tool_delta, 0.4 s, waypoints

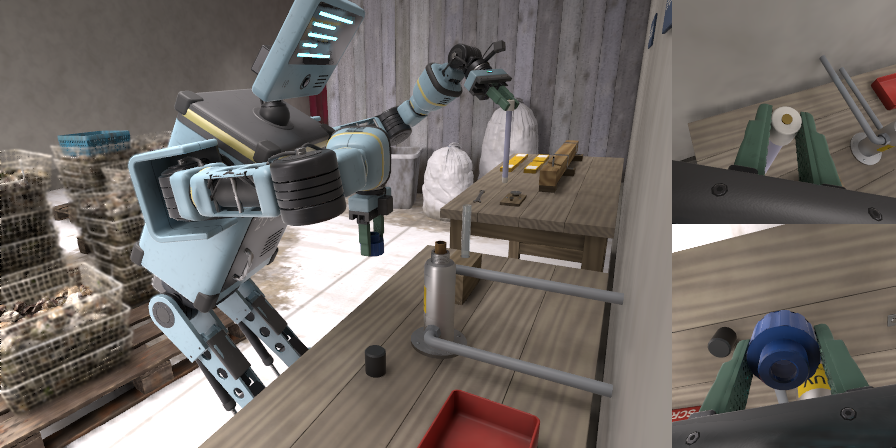R 61 354 917, 1 100 0, 52 0 85, 51. L 439 89 1184, 37 58 -73, -89 1 -45, 21. Base. Camera 566, -2 31 95, 100 5 0

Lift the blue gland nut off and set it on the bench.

R508498623500499554490 L500500500500500500494 B500500500
